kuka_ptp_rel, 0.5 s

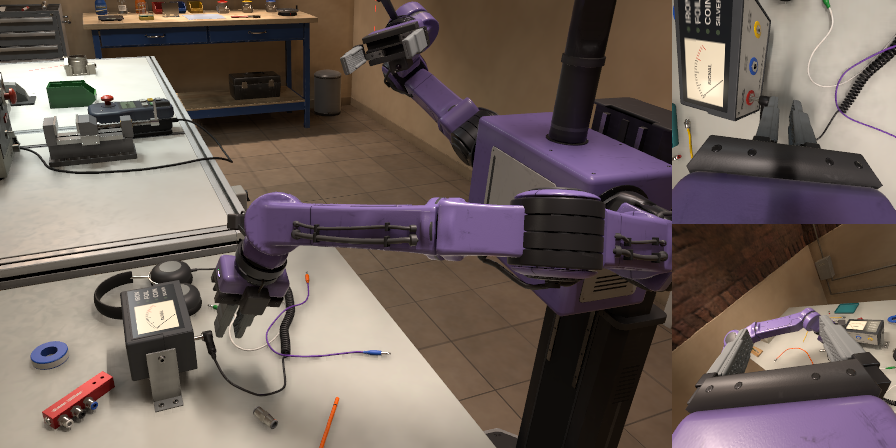R joints 143 72 88 136 88 36 48, 378 -62 447, 61 79 -7, 74 -59 -32, 94. L joints 116 26 60 79 97 63 -59, 644 85 90, 32 -26 -91, -95 -10 -30, 18. Torso joints 667. Base. Camera 692 800 610, -25 -86 -45, -96 27 2

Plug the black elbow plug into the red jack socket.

R: PTP_REL {A1 -0.36, A2 0.00, A3 -0.22, A4 -0.26, A5 0.17, A6 -0.28, A7 -0.43}
L: PTP_REL {A1 -3.08, A2 -3.13, A3 0.62, A4 -7.38, A5 1.29, A6 1.30, A7 -4.77}
